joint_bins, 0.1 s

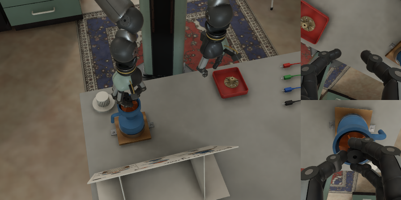R joints 122 1 -130 75 -60 39 -135, 610 -33 190, 1 -1 -100, 48 -88 1, 20, tips 0 -13 143, 23 5 142, 0 24 146, -23 4 142. L joints 132 40 -122 113 -75 27 -63, 490 224 232, 1 0 -100, 76 -66 1, 31, tips 0 25 145, 23 -102 129, 0 -23 146, -23 -100 132. Torso joints 647. Base. Camera 1291 155 1135, -58 -10 -81, -13 99 -3

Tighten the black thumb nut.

123 129 136 124 118 123 165 10 128 127 129 128 129 128 128 129 128 128 129 128 128 128 128 128 128 128 128 63 128 128 128 128 128 128 128 128 128 128 128 128 128 128 128 128
